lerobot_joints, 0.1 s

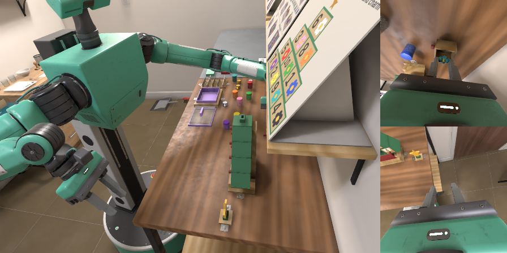R joints 104 102 -91 139 -96 73 -152, 413 -421 247, 50 9 -86, 18 -98 0, 40. L joints 60 39 -59 81 83 -78 134, 687 208 61, 8 -41 -91, 98 19 1, 26. Torso joints 612. Base. Camera 781 -629 697, -41 69 -59, 90 41 -14
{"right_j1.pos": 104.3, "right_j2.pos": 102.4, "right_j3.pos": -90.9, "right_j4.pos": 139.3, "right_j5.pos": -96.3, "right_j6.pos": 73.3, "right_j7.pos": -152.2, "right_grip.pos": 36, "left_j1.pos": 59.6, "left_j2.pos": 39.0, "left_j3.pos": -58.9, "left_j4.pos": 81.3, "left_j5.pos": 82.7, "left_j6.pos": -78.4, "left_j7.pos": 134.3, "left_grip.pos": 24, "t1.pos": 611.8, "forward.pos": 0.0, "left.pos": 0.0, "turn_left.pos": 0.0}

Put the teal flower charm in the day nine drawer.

{"right_j1.pos": 104.3, "right_j2.pos": 102.4, "right_j3.pos": -90.9, "right_j4.pos": 139.3, "right_j5.pos": -96.3, "right_j6.pos": 73.3, "right_j7.pos": -152.2, "right_grip.pos": 37, "left_j1.pos": 59.3, "left_j2.pos": 38.8, "left_j3.pos": -58.8, "left_j4.pos": 80.9, "left_j5.pos": 82.8, "left_j6.pos": -78.2, "left_j7.pos": 133.6, "left_grip.pos": 0, "t1.pos": 611.8, "forward.pos": 0.1, "left.pos": 0.0, "turn_left.pos": 0.0}
